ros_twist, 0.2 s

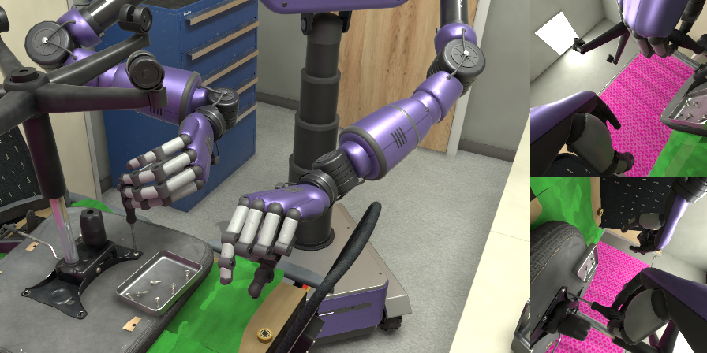R 540 -653 910, 19 -96 -21, 98 19 6, 26, tips 27 56 218, 37 107 219, 7 109 219, -21 102 213, -48 106 191. L 811 -475 846, 55 -51 -66, -27 64 -72, 45, tips 27 -33 218, 27 -132 220, 11 -76 130, -17 -71 116, -37 -68 104. Camera 1647 -705 1605, -81 26 -52, 29 96 2

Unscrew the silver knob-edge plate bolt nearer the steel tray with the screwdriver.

right_twist: {linear: {x: -0.002, y: -0.002, z: -0.011}, angular: {x: 0.00, y: 0.00, z: 0.00}}
right_gripper: {position: 0.011}
right_thumb: {thumb_x: 0.000, thumb_y: 0.000, thumb_z: 0.000}
right_index: {index_x: 0.000, index_y: 0.000, index_z: 0.000}
right_middle: {middle_x: 0.000, middle_y: 0.000, middle_z: 0.000}
right_ring: {ring_x: 0.000, ring_y: 0.000, ring_z: 0.000}
right_little: {little_x: 0.000, little_y: 0.000, little_z: 0.000}
left_twist: {linear: {x: 0.000, y: 0.000, z: 0.000}, angular: {x: 0.00, y: 0.00, z: 0.00}}
left_gripper: {position: 0.045}
left_thumb: {thumb_x: 0.000, thumb_y: 0.000, thumb_z: 0.000}
left_index: {index_x: 0.000, index_y: 0.000, index_z: 0.000}
left_middle: {middle_x: 0.000, middle_y: 0.000, middle_z: 0.000}
left_ring: {ring_x: 0.000, ring_y: 0.000, ring_z: 0.000}
left_little: {little_x: 0.000, little_y: 0.000, little_z: 0.000}
